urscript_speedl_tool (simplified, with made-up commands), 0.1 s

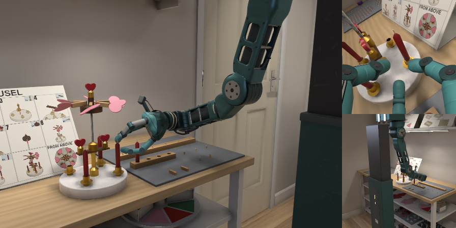R -152 258 896, -86 40 -33, 7 73 68, 30, tips 0 -23 152, 20 12 152, -20 12 152. Base. Camera 1162, 0 18 98, 100 0 0

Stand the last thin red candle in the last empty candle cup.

speedl(in_tool([-0.056, 0.009, -0.195, -0.18, 0.33, -1.19]), a=5)
rq_move(203)
set_thumb([0.000, 0.000, 0.000])
set_index([0.000, 0.000, 0.000])
set_middle([0.000, 0.000, 0.000])
set_base([0.000, 0.000, 0.00])
